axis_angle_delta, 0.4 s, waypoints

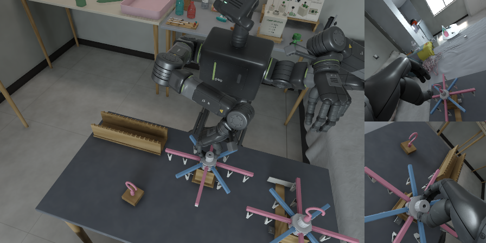R 488 51 150, -4 19 -98, 19 -96 -19, 25, tips 15 25 124, 24 66 126, 6 65 125, -10 43 56, -22 42 51. L 466 298 420, 34 7 -94, -87 -37 -34, 23, tips 15 -27 125, 24 -65 126, 7 -66 125, -10 -40 66, -22 -39 59. Base. Camera 1001 114 861, -64 -23 -73, -39 92 6

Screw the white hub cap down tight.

right position: 0.2 0.1 -0.1; rotation: 0.00 0.00 1.00 35.5; gripper: 3.3; thumb: 0.0 -0.4 0.0; index: 0.0 0.5 0.0; middle: 0.0 0.5 0.0; ring: 0.0 0.0 0.1; little: 0.1 -0.1 0.1
left position: 0.0 0.0 0.0; gripper: 2.4; thumb: 0.0 0.0 0.0; index: 0.0 0.0 0.0; middle: 0.0 0.0 0.0; ring: 0.0 0.0 0.0; little: 0.0 0.0 -0.1
base: 0.0 0.0 0.0
